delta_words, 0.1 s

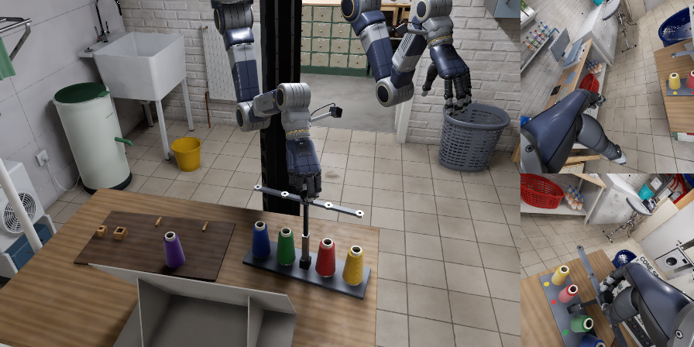R 98 609 790, 0 100 0, 17 0 -99, 20, tips 6 29 123, 24 60 125, 7 67 126, -10 43 56, -22 42 51. L 448 461 972, 0 100 0, -26 0 97, 96, tips 15 12 123, 21 -106 124, 4 -106 125, -13 -107 122, -28 -104 102. Base. Camera 1756, -2 57 82, 100 4 0

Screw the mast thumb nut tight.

R left 1 ccw 5 close 15t514521494i498493497m499487495r500500500l501499501 L right 0 tipaway 0 B500500500
